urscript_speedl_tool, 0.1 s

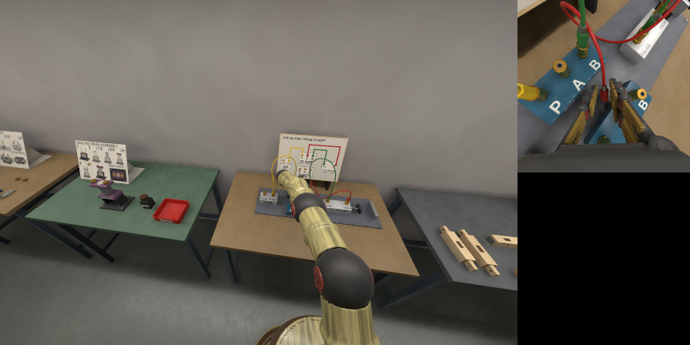R 294 901 732, 56 83 8, 50 -26 -83, 25. Base. Camera 961, 0 67 74, 100 0 0

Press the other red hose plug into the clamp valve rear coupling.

speedl(in_tool([-0.004, -0.002, 0.004, 0.00, 0.00, 0.00]), a=5)
rq_move(207)
set_base([0.000, 0.000, 0.00])
